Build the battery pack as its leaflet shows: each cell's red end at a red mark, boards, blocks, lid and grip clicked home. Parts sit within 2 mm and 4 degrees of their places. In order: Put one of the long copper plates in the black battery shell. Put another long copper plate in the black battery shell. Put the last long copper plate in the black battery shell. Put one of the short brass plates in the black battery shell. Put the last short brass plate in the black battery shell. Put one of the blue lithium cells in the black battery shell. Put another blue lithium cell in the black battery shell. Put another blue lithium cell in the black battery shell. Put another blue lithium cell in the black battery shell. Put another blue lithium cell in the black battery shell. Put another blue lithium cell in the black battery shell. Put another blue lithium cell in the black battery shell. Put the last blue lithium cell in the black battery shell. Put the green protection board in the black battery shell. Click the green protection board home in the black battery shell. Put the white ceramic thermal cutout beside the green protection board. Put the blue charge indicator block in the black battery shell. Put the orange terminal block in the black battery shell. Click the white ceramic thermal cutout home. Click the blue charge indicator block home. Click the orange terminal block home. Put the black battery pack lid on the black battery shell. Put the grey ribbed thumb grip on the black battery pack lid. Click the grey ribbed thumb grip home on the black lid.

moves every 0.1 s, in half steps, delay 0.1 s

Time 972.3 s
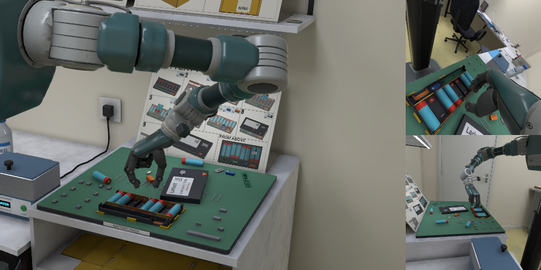C520 R472650579499600499400499494031t515524625i524569625m506569625r490540566l479539560e532560521

R411498578501442501500e426522633
R412498577501444501500
R420498571503450500500
R430500560501456499500
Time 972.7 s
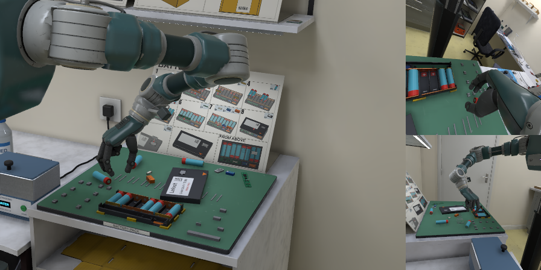C520 R453649596499600499412499453031t515524625i524569625m506569625r490540566l479539560e516564550

R444502547501466499500e424510566
R459506533503476500500e442506547
R477512520503484500500
R488516508500492500500
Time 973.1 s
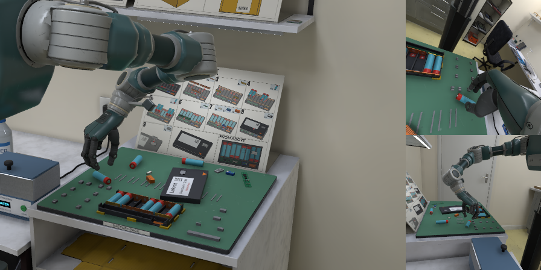C520 R443651606500600500425500433031t515524625i524569625m506569625r490540566l479539560e500567565

R495514503
R497510500
R497504500501500499500
hold
